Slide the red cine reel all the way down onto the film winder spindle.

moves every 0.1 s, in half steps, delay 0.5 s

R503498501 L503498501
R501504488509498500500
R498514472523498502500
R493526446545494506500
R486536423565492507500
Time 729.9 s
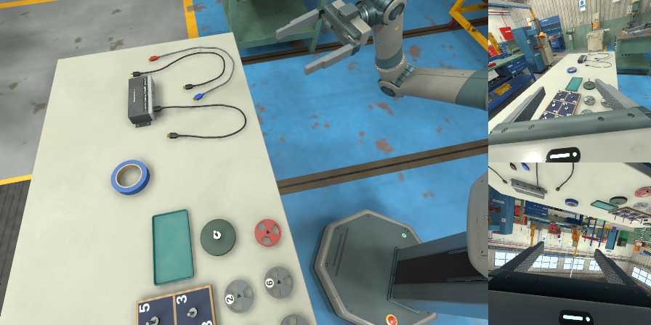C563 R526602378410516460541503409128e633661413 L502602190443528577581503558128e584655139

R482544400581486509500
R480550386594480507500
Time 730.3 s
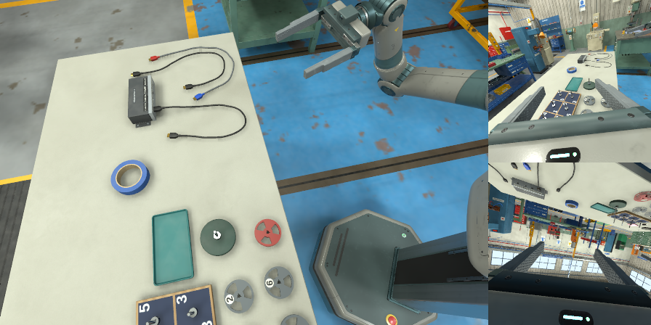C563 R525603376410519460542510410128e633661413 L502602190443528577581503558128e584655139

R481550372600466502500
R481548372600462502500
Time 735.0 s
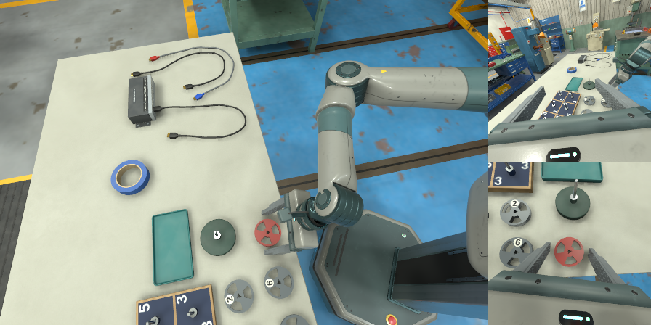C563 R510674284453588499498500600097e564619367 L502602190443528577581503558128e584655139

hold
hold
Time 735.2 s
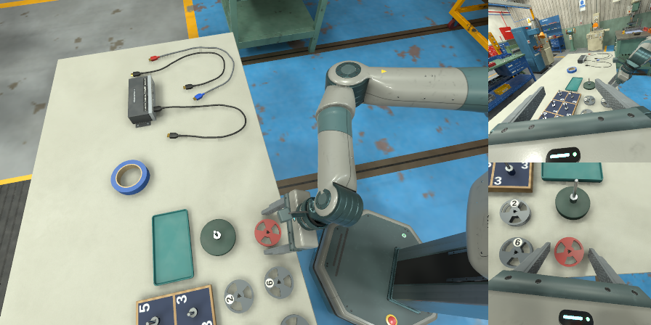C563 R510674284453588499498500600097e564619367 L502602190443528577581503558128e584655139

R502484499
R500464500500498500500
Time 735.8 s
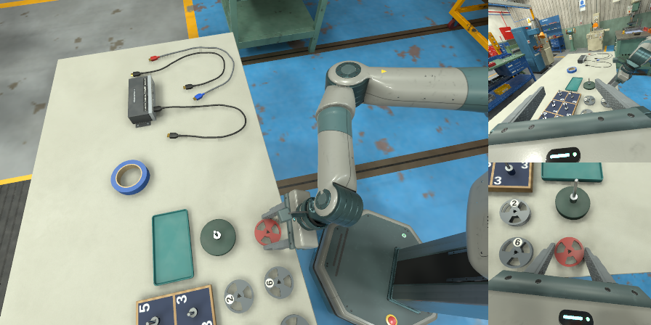C563 R510674284453588499498500600074e564619367 L502602190443528577581503558128e584655139

R430386493498462501500
R413396492498460501500
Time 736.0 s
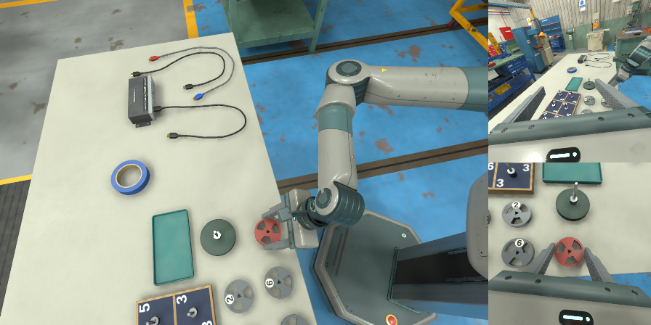C563 R509672284453588499498500600074e564618366 L502602190443528577581503558128e584655139

R394416490498458501500
R383440490498458501500
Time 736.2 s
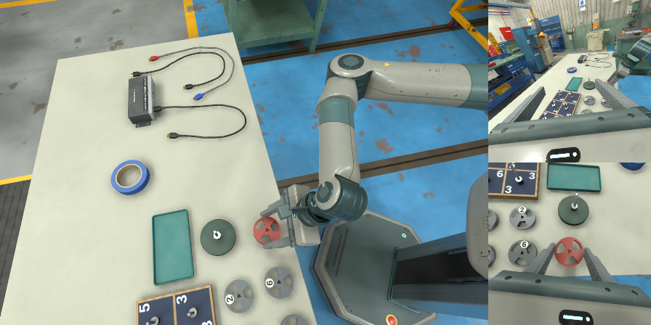C563 R508665284453588497493500600074e563613367 L502602190443528577581503558128e584655139

R388474490499462503500
R402504493499468503500
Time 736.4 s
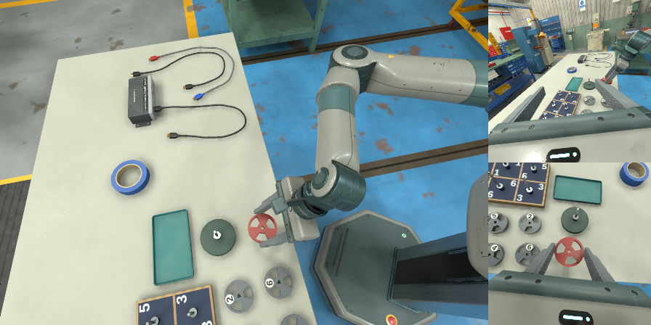C563 R504655283454588492483500599074e563608368 L502602190443528577581503558128e584655139

R429526495500478504500
R457536498
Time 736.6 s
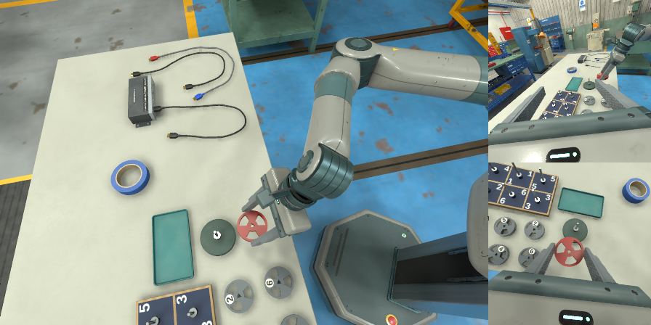C563 R497647283455589487472500596074e562603368 L502602190443528577581503558128e584655139

R480532500
R494524501501498502500
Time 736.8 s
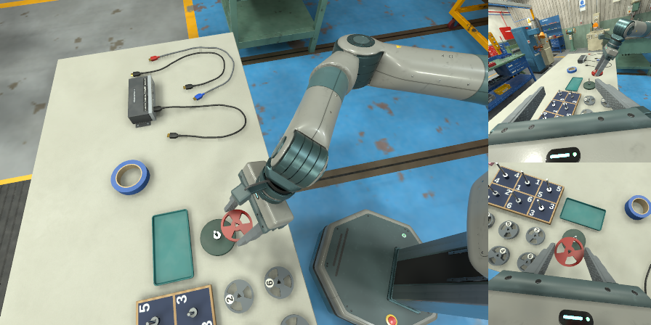C563 R487643282458589482461501592074e561599365 L502602190443528577581503558128e584655139

hold
hold
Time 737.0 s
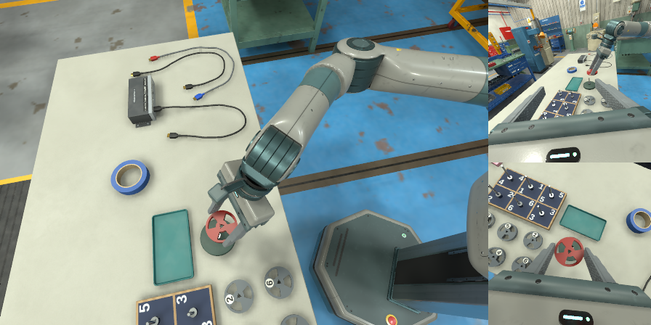C563 R479643281460589478453501588074e560598362 L502602190443528577581503558128e584655139

R503502501
hold
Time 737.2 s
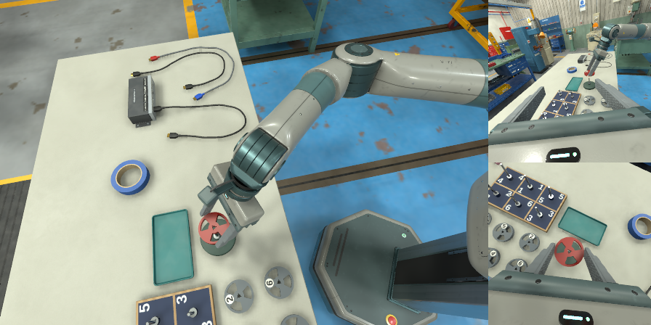C563 R475646281459588477450500587074e560600360 L502602190443528577581503558128e584655139

hold
hold
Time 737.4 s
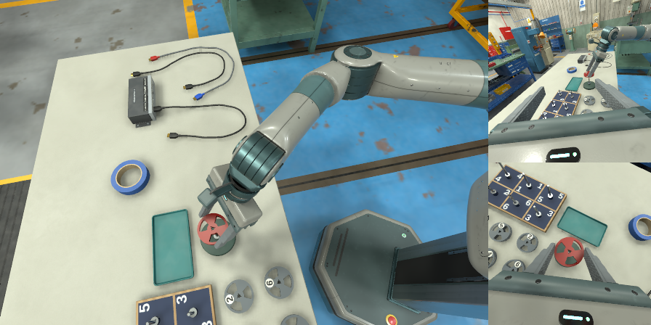C563 R475649281459588476450500587074e560602359 L502602190443528577581503558128e584655139

hold
R503510501
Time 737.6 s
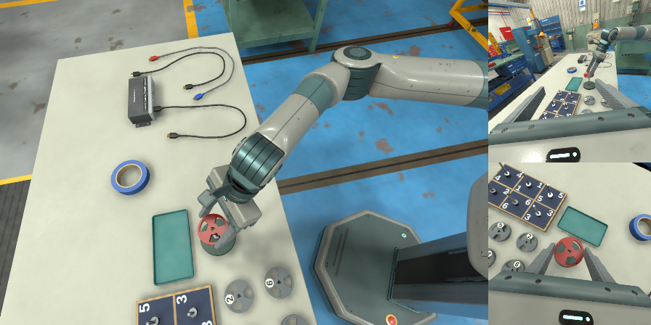C563 R475649281459588477450500587074e560602359 L502602190443528577581503558128e584655139

R503522501
R503528503
R503526503
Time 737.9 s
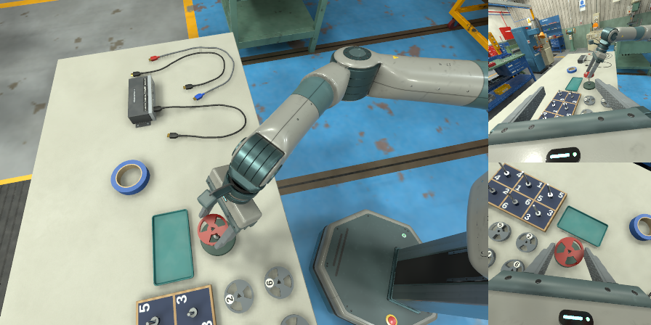C563 R475649281459588477450500587074e560602359 L502602190443528577581503558128e584655139

R503522501
R503518501
R503514501
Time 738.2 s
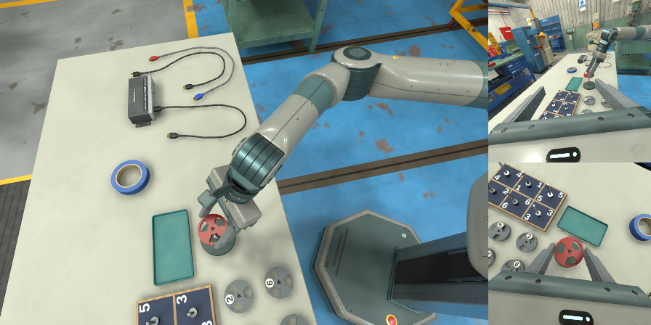C563 R475649281459588477450500587074e560602359 L502602190443528577581503558128e584655139

R503512501
hold
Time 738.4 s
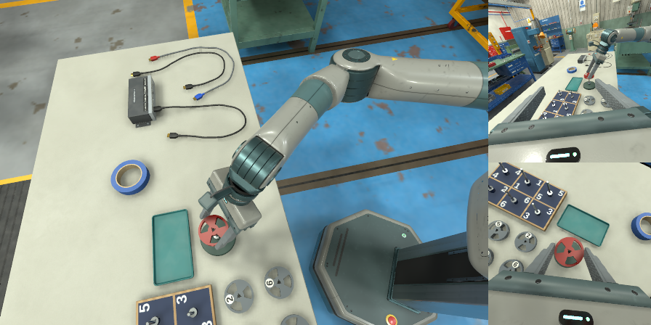C563 R475652281459588477450500587074e560603359 L502602190443528577581503558128e584655139

hold
R503500501
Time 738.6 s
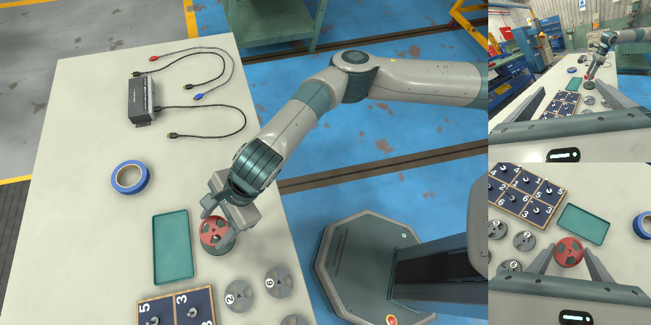C563 R475654281459588477450500587074e560605359 L502602190443528577581503558128e584655139

hold
hold
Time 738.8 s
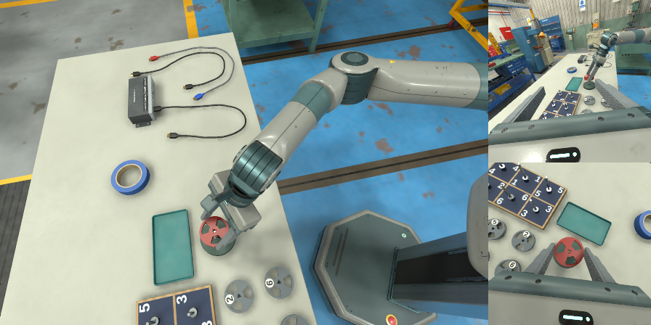C563 R475656281459588477450500587074e560605359 L502602190443528577581503558128e584655139

R503508501e498514492
R503518501
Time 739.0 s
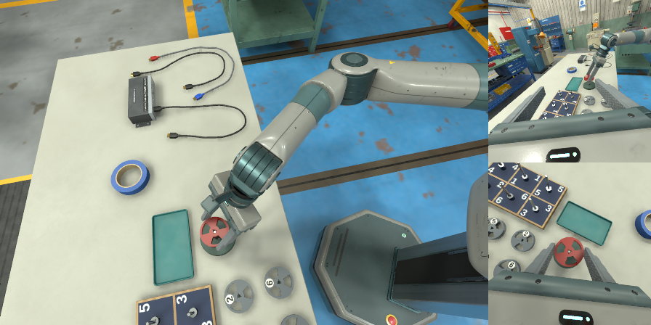C563 R475657281459588476450500587074e560606359 L502602190443528577581503558128e584655139

R503530501
R503534501
R503532501
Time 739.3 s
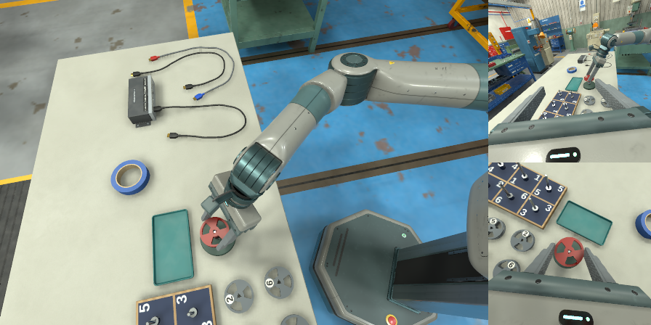C563 R475657281459588477450500587074e560606359 L502602190443528577581503558128e584655139

R503526501
R503520501
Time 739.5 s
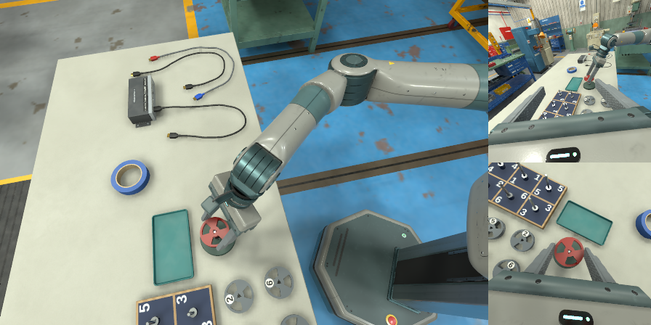C563 R475658281459588477450500587074e560606359 L502602190443528577581503558128e584655139

R503516501
R503512501
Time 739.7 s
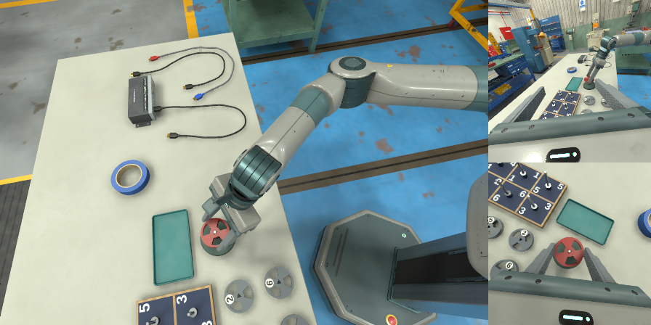C563 R475661281459588476450500587074e560609359 L502602190443528577581503558128e584655139

R503510501
R503508501
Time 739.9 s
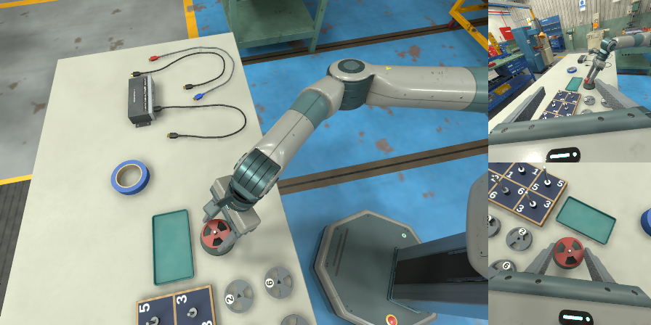C563 R475663281459588477450500587074e560610359 L502602190443528577581503558128e584655139

R503506501
hold
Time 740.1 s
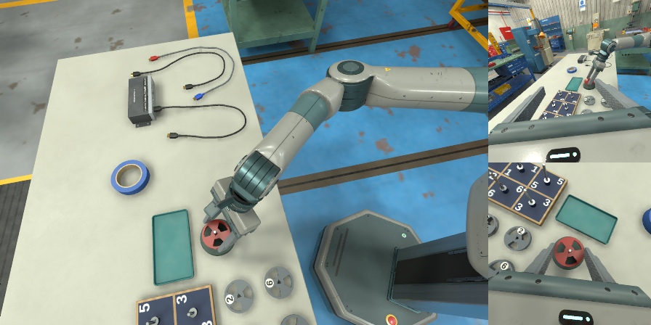C563 R475665281459588477450500587074e560611359 L502602190443528577581503558128e584655139

hold
R503504501500500500524
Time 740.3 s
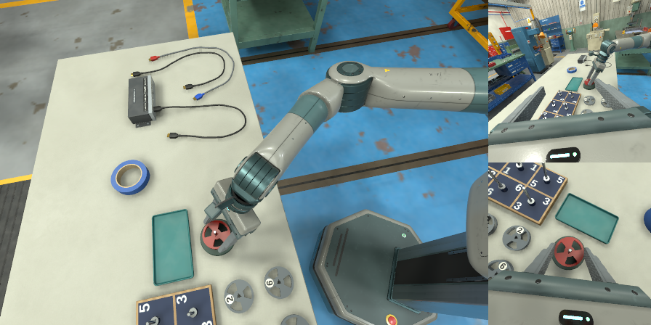C563 R475666281459588477450500587074e561612359 L502602190443528577581503558128e584655139

hold
hold
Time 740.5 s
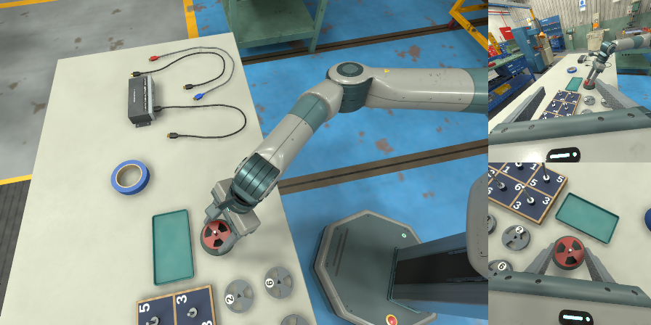C563 R475666281459588477450500587074e561612359 L502602190443528577581503558128e584655139

hold
R504494500
R504482500
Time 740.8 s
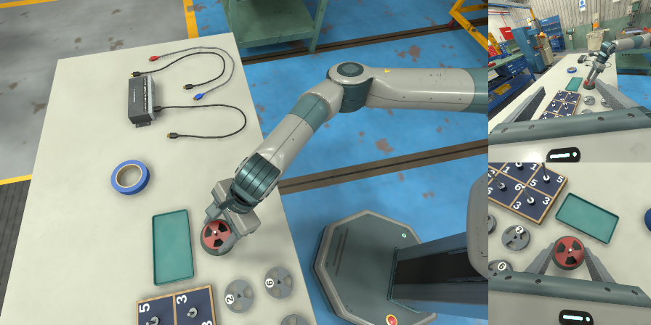C563 R475666281459588477450500587074e561613359 L502602190443528577581503558128e584655139

R503466503
R506440504
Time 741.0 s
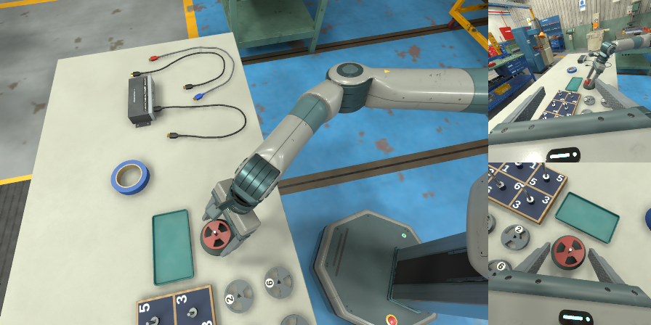C563 R475667281459588477450500587097e561613359 L502602190443528577581503558128e584656139

R510418507
R515400508
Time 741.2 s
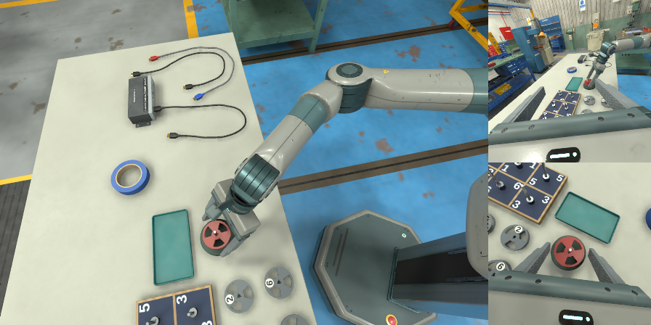C563 R475667281459588477450500587098e561613359 L502602190443528577581503558128e584655139

R520392510
R523398511e501452513
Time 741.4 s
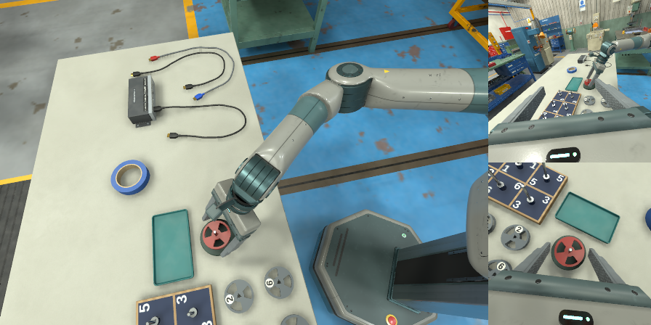C563 R475667281459588477450500587098e561613359 L502602190443528577581503558128e584655139

R523414511e499456507
R518438509e500470504
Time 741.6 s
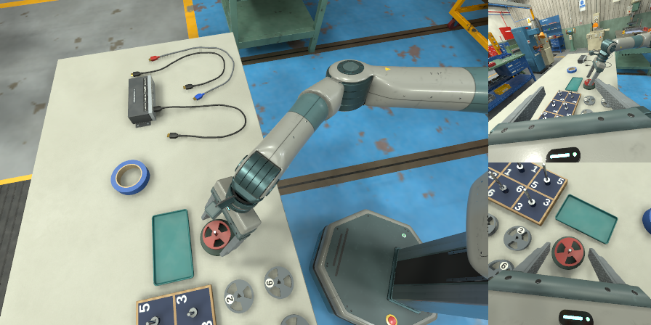C563 R475663281459588477450500587098e560611359 L502602190443528577581503558128e584655139

R512460508
R509478505
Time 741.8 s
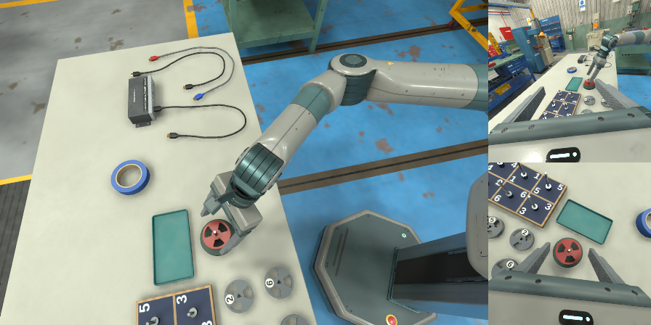C563 R476656282459588477450500587098e560606361 L502602190443528577581503558128e584655139

hold
hold
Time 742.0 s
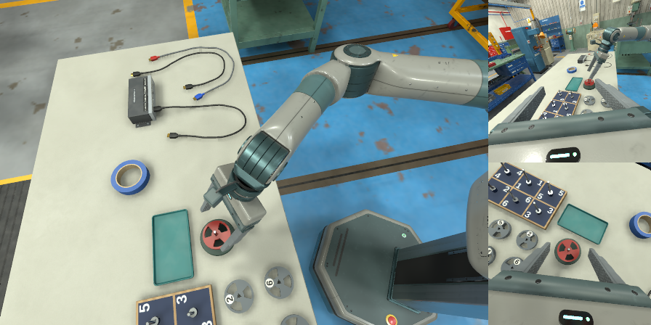C563 R477647282459588477450500587098e560601362 L502602190443528577581503558128e584655139

hold
hold
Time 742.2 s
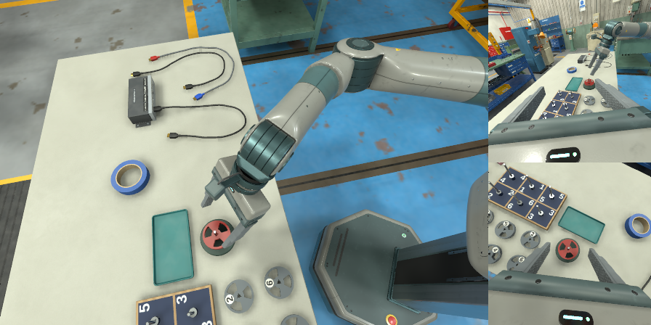C563 R479642283459588477450500587098e561598363 L502602190443528577581503558128e584655139

hold
hold
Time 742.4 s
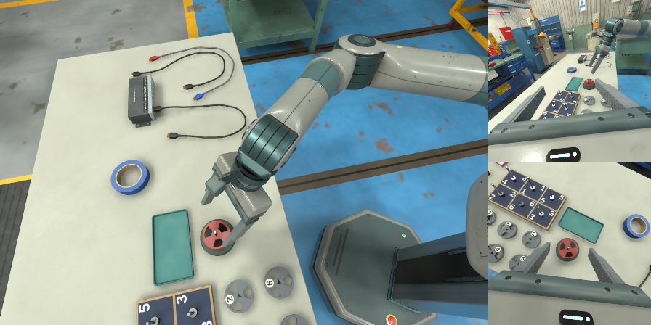C563 R479640284459588477450500587098e561597363 L502602190443528577581503558128e584656139

hold
hold
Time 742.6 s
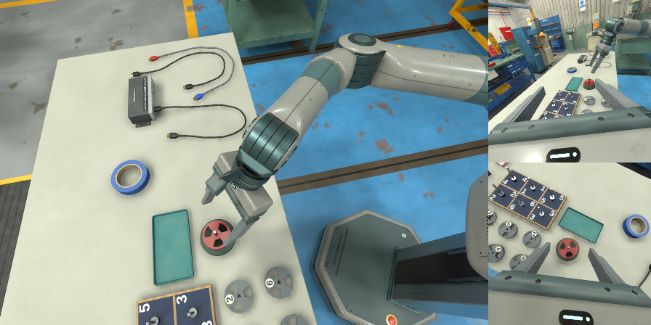C563 R479639284459588477450500587098e561597364 L502602190443528577581503558128e584656139

hold
hold
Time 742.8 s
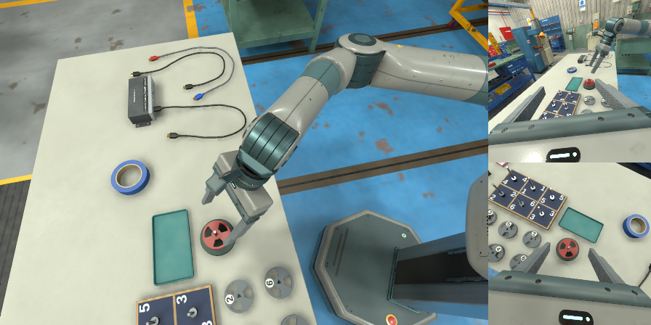C563 R479639284459588477450500587098e561597364 L502602190443528577581503558128e584656139

hold
hold
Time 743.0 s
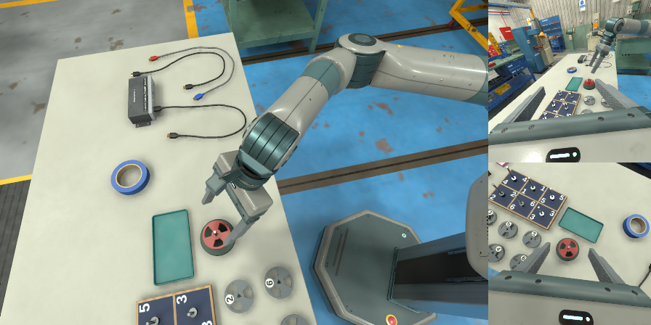C563 R479639284459588477450500587098e561597364 L502602190443528577581503558128e584656139

hold
hold
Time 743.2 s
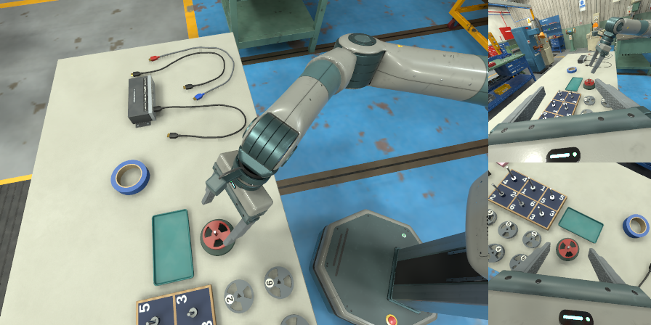C563 R479639284459588477450500587098e561597364 L502602190443528577581503558128e584656139

done
